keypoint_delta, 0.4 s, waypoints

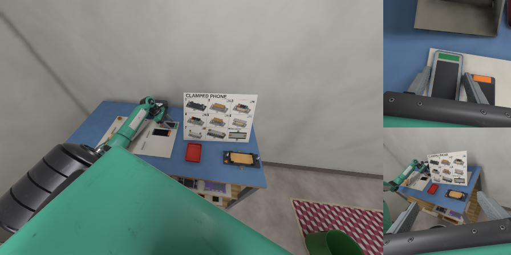R 513 187 3, -46 45 77, 89 18 42, 110. L -151 673 597, 57 82 -8, -15 0 -99, 62. Base. Head 30 50. Camera 1560, 0 77 64, 100 0 0

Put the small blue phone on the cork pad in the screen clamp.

R500500500501501501501501501 L500491499503502524495502479 B500499500
